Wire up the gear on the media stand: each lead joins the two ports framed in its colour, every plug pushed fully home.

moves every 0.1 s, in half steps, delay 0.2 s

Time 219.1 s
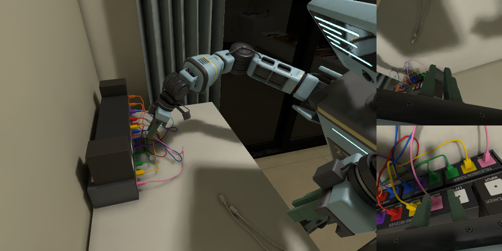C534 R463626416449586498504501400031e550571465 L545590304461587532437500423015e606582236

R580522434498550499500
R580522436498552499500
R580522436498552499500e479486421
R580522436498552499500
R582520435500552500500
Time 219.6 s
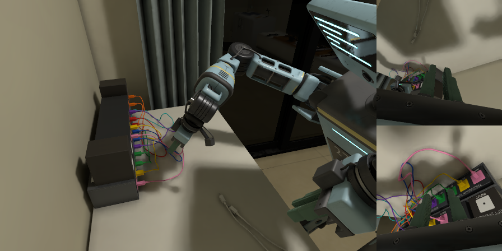C534 R485631399453586521459500409031e546569454 L545590304461587532437500423015e606582236

R583524433498552499500
R584524432498550499500e490504411
R586524430498546499500e498498408
R590528428500542500500e502504409
R587534429500538500500e502518414
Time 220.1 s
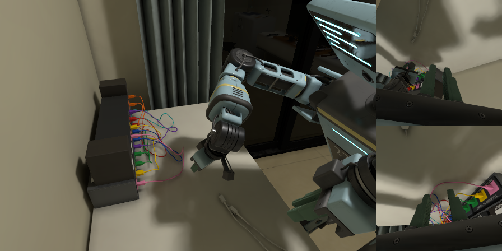C534 R507637381469586539422500437031e542569431 L545590304461587532437500423015e606582236

R565536445498526499500e501522437
R538534468498514499500
R516522487
hold
R500500500500500500500
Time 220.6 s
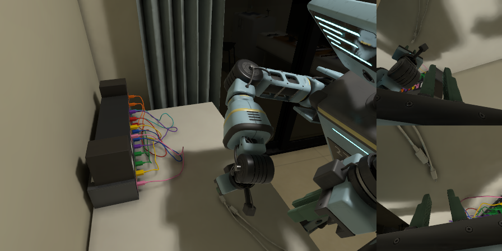C534 R526646366481586547408500462031e542572412 L545589304461587532437500423015e606582236

hold
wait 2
R498510510500502500494
R498520521
R498534521498502499500
R499544513
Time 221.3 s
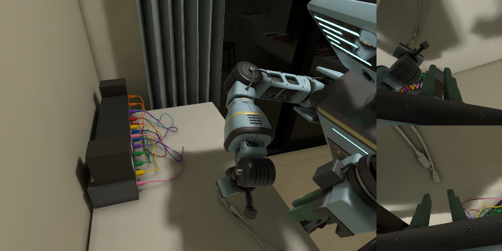C534 R527648366481586547407500463030e542573412 L545590304461587532437500423015e606582236

R499550506500502500500
R498548504
R499540502e498516495
R499532502
R500520500
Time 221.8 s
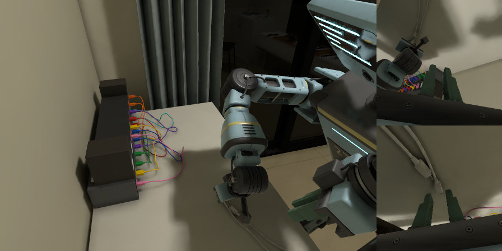C534 R527659369483587547407500464025e540580414 L545590304461587532437500423015e606582236

R501514498
hold
hold
hold
R500506500498500499475
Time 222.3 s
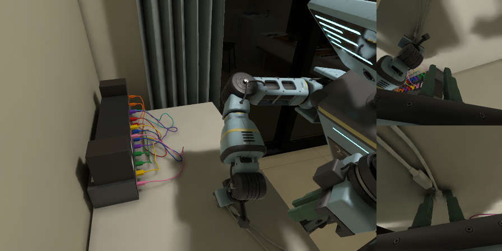C534 R527663369482586547407500464025e540582412 L545590304461587532437500423015e606582236

hold
hold
hold
R498504499499498502500
hold
hold
